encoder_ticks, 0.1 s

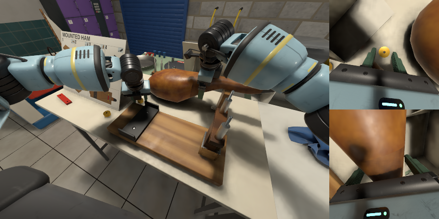R joints 128 7 -81 64 -111 93 -24, 675 -47 106, 37 -9 -93, 91 -18 37, 110. L joints 133 42 -103 100 75 -80 82, 605 243 22, 34 14 -93, 38 -93 0, 44. Torso joints 323. Base. Head 14 45. Camera 220 20 376, 69 17 -70, 25 -97 0
3499,2132,1132,2778,788,3109,1772,110,3563,2526,881,3187,2903,1140,2984,44,323,0,0,2048,2210,2556

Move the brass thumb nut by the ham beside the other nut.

3496,2133,1130,2777,786,3105,1771,110,3563,2527,881,3188,2902,1141,2985,44,323,0,0,2048,2210,2556
